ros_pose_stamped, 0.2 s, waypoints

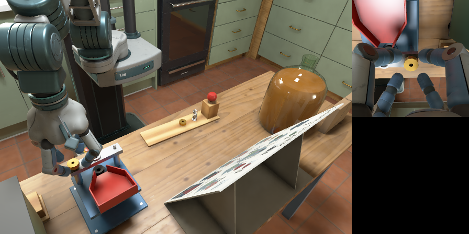R 531 -336 916, 0 0 -100, -74 -67 0, 42, tips 0 -31 157, 31 0 157, 0 30 157, -30 0 157. Base. Camera 931 -387 1354, -57 49 -66, 62 78 5
pose: {position: {x: 0.5312, y: -0.3362, z: 0.9164}, orientation: {x: -0.913, y: 0.407, z: -0.002, w: 0.000}}
gripper: {position: 0.0423}
thumb: {thumb_x: 0.0000, thumb_y: -0.0308, thumb_z: 0.1571}
index: {index_x: 0.0307, index_y: 0.0000, index_z: 0.1573}
middle: {middle_x: 0.0000, middle_y: 0.0305, middle_z: 0.1574}
ring: {ring_x: -0.0304, ring_y: 0.0000, ring_z: 0.1575}
base: {forward: 0.0000, left: 0.0000, turn_left: 0.000}

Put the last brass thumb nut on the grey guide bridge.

pose: {position: {x: 0.5266, y: -0.3145, z: 0.9412}, orientation: {x: -0.938, y: 0.345, z: -0.028, w: -0.007}}
gripper: {position: 0.0429}
thumb: {thumb_x: 0.0000, thumb_y: -0.0315, thumb_z: 0.1571}
index: {index_x: 0.0304, index_y: 0.0000, index_z: 0.1573}
middle: {middle_x: 0.0000, middle_y: 0.0310, middle_z: 0.1574}
ring: {ring_x: -0.0315, ring_y: 0.0000, ring_z: 0.1575}
